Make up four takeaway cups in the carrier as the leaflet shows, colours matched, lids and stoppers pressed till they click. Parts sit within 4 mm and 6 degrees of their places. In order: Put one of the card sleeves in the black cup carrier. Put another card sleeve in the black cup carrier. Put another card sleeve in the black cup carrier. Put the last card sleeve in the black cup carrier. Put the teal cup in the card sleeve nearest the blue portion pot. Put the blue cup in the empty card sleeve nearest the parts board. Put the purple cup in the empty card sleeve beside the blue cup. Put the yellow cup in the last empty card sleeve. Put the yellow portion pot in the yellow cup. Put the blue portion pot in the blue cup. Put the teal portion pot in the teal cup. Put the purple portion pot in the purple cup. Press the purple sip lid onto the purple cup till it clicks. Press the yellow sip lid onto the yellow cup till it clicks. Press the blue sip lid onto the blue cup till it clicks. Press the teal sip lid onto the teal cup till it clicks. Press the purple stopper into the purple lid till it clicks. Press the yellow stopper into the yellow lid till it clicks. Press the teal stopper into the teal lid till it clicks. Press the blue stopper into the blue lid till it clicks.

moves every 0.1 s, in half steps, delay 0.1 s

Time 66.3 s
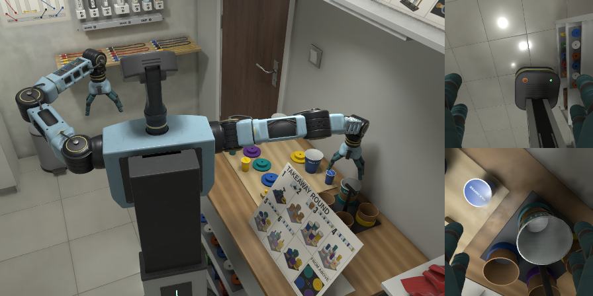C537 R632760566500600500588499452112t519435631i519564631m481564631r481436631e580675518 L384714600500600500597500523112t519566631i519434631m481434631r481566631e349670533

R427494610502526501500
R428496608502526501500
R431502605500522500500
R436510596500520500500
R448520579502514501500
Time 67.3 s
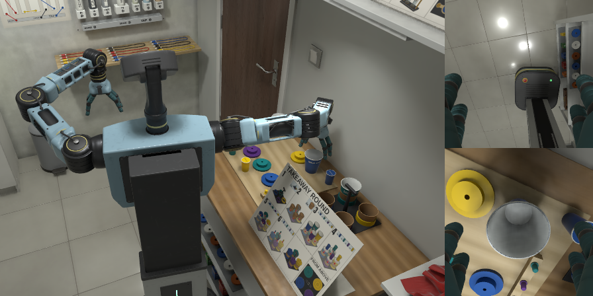C537 R610764602500600500572500431112t519435631i519564631m481564631r481436631e578686536 L385714601500600500597500523112t519566631i519434631m481434631r481566631e349670533

hold
R500522500t500506500i500495500m500495500r500506500
R500544500t500512500i500489500m500488500r500512500
R501554498t500511500i500489500r500512500
R499544497t500511500i500490500m500489500r500511500
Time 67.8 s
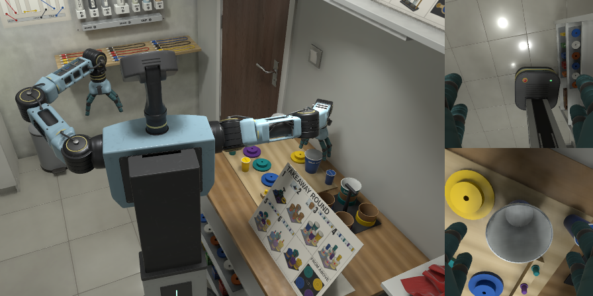C537 R610767603500600500572500431102t519442632i519560632m481559632r481441631e577687538 L384714600500600500597500523112t519566631i519434631m481434631r481566631e349670533

R499526497501500498500t500511500i500490500m500490500r500511500
Rt500511500i500490500m500489500r500511500
Rt500511500i500490500m500490500r500511500
Rt500504500i500490500m500490500r500510500
Rt500504500i500491500m500496500r500504500
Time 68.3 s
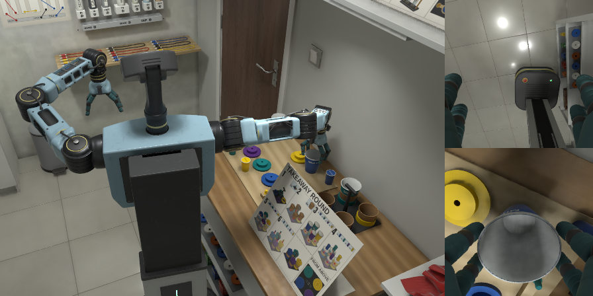C537 R610773603500600500572500431069t519459631i519544632m481543632r481458631e576690539 L384714600500600500597500523112t519566631i519434631m481434631r481566631e349670533

R499494496t500500499i500501500m500501500r500500499
R500472494t500501500m500500499r500501500
R498446487r500502500
R500424460500504500500i500500499m500498500
R500418428500510500500e522436421
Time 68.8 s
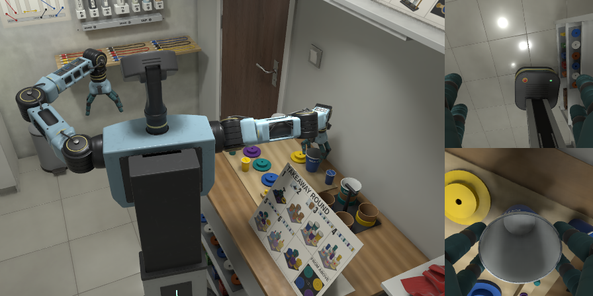C537 R610769602500600500572500431066t519460631i519542632m481543631r481460631e577688538 L385714601500600500597500523112t519566631i519434631m481434631r481566631e349670533

R503424397500514500500
R502438380501518503500
R503460367499522502500
R502478363499524502500
R503492359499526504500
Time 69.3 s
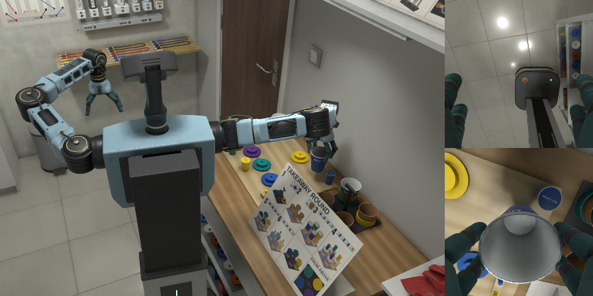C537 R611755583501600501565500424065t519461631i519542631m481543631r481460631e580672517 L384714600500600500597500523112t519566631i519434631m481434631r481566631e349670533

R503498359499526504500e477456409
R505498362499524502500e474466412
R502500369499522502500
R501500390499516502500
R500500415499512502500
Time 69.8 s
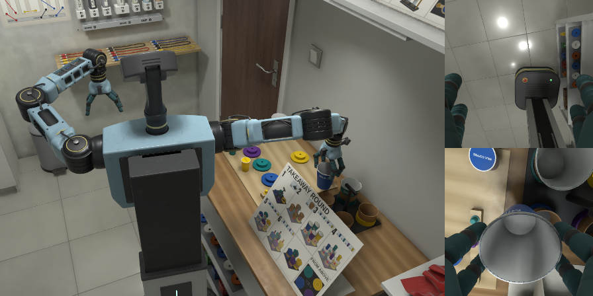C537 R612754551501600501549501413065t519461631i519542631m481543631r481460631e574660494 L384714600500600500597500523112t519566631i519434631m481434631r481566631e349670533

R501500449
hold
hold
hold
hold
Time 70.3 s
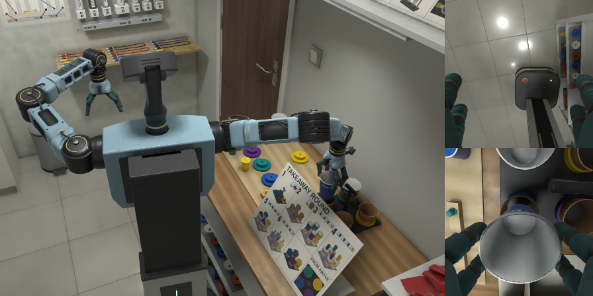C537 R612755543500600501546501411065t519461631i519542631m481543631r481460631e572659491 L385714601500600500597500523112t519566631i519434631m481434631r481566631e349670533

R499514497498500499500
R499534497
R498556499
R498568499
R499568497
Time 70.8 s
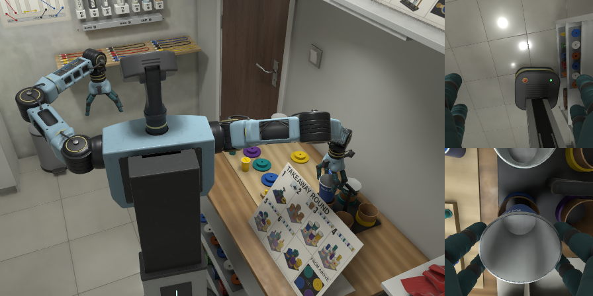C537 R612760543500600500546500411065t519461631i519542631m481543631r481460631e573661493 L384714600500600500597500523112t519566631i519434631m481434631r481566631e349670533

R499562497
R499548497
R499536497
R499520497
R499508497
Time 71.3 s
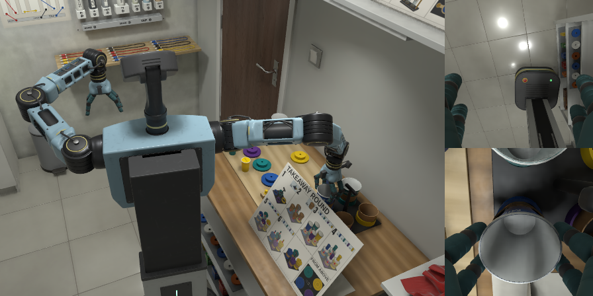C537 R612772543500600500546500411065t519461631i519542631m481543631r481460631e577666498 L384714600500600500597500523112t519566631i519434631m481434631r481566631e349670533

hold
Rm500499500
hold
Rr500501500
hold
Rt500499500i500501500m500501500r500499500
Rt500496500i500504500m500504500r500496500
Rt500494500i500506500m500506500r500494500
Rt500483500i500516500m500516500r500484500
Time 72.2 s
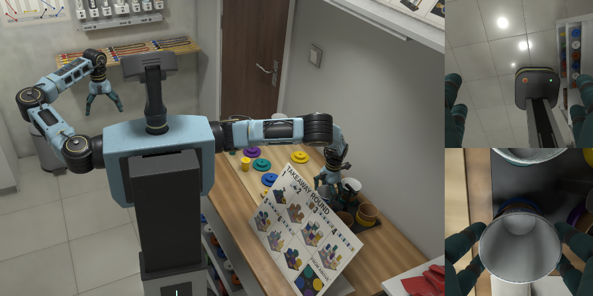C537 R612774543500600500546500411068t519459631i519543631m481544631r481459631e577667499 L384714600500600500597500523112t519566631i519434631m481434631r481566631e349670533

Rt500481500i500519500m500519500r500479500
Rt500483500m500514500
Rt500491499m500507499
hold
hold
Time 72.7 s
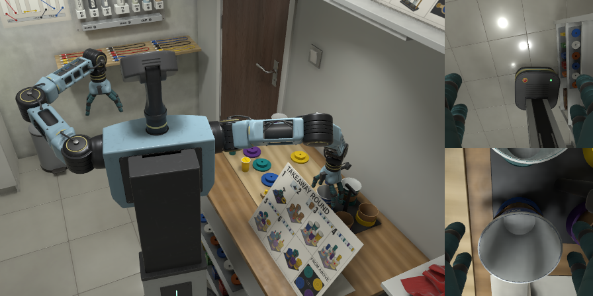C537 R612774543500600500546500411111t519437632i519563631m481563631r481437631e577667499 L384714600500600500597500523112t519566631i519434631m481434631r481566631e349670533

hold
R499492497
R499470497e493492483
R498442499
R499410508502504501500
R500392519500508500500
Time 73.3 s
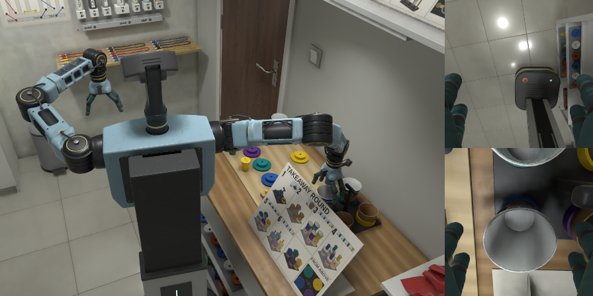C537 R612768543501600500545500411112t519436631i519564631m481564631r481436631e576665496 L385714600500600500597500523112t519566631i519434631m481434631r481566631e349670533

R502404547500520500500
R503432575499532502500
R506468591499542502500
R507494594501546503500
R506510585502548501500
